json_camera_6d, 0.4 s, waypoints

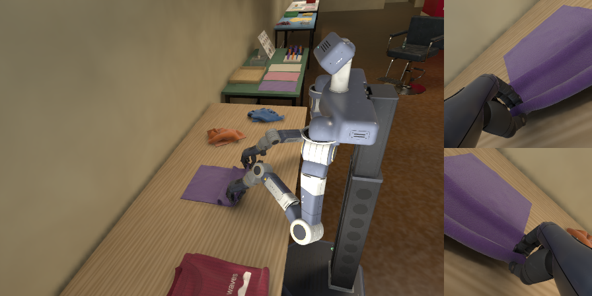R 145 104 1555, 0 83 56, -95 -17 25, 4, tips 15 36 124, 20 56 126, 4 56 125, -13 51 122, -28 53 109. L 69 240 1356, 0 83 56, 95 17 -25, 6, tips 16 -37 123, 20 -58 125, 3 -58 125, -13 -55 122, -28 -56 109. Base. Camera 1801, -9 -84 -54
{"right": {"position": [0.145, 0.104, 1.555], "rotation": [-0.299, 0.533, -0.792, -0.954, -0.170, 0.246], "gripper": 0.004, "thumb": [0.015, 0.036, 0.124], "index": [0.020, 0.056, 0.126], "middle": [0.004, 0.056, 0.125], "ring": [-0.013, 0.051, 0.122], "little": [-0.028, 0.053, 0.109]}, "left": {"position": [0.069, 0.240, 1.356], "rotation": [0.301, -0.536, 0.789, 0.954, 0.170, -0.248], "gripper": 0.006, "thumb": [0.016, -0.037, 0.123], "index": [0.020, -0.058, 0.125], "middle": [0.003, -0.058, 0.125], "ring": [-0.013, -0.055, 0.122], "little": [-0.028, -0.056, 0.109]}, "base": [0.000, 0.000, 0.000]}

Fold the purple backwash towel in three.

{"right": {"position": [0.118, 0.068, 1.542], "rotation": [-0.299, 0.535, -0.790, -0.954, -0.137, 0.268], "gripper": 0.000, "thumb": [0.017, 0.054, 0.117], "index": [0.020, 0.045, 0.122], "middle": [0.004, 0.051, 0.123], "ring": [-0.013, 0.051, 0.122], "little": [-0.028, 0.052, 0.109]}, "left": {"position": [0.041, 0.205, 1.341], "rotation": [0.301, -0.537, 0.788, 0.953, 0.135, -0.272], "gripper": 0.000, "thumb": [0.017, -0.051, 0.118], "index": [0.020, -0.050, 0.122], "middle": [0.004, -0.054, 0.123], "ring": [-0.013, -0.054, 0.122], "little": [-0.028, -0.057, 0.109]}, "base": [0.000, 0.000, 0.000]}
